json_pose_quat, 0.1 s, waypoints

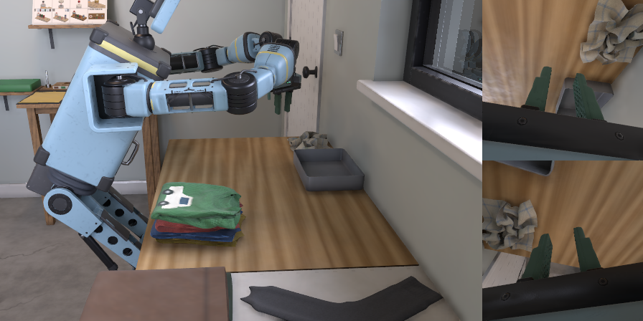R 585 -47 187, 0 16 -99, -91 -40 -7, 30. L 594 129 192, 1 -35 -94, 99 -11 5, 30. Base. Camera 227 -1583 602, 13 92 -36, 99 -14 0
{"right": {"position": [0.585, -0.047, 0.187], "rotation": [0.067, -0.837, 0.542, 0.042], "gripper": 0.030}, "left": {"position": [0.594, 0.129, 0.192], "rotation": [0.136, 0.737, 0.653, -0.113], "gripper": 0.030}, "base": [0.000, 0.000, 0.000]}

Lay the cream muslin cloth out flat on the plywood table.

{"right": {"position": [0.585, -0.048, 0.187]}, "left": {"position": [0.594, 0.128, 0.191]}, "base": [0.006, -0.017, 0.066]}
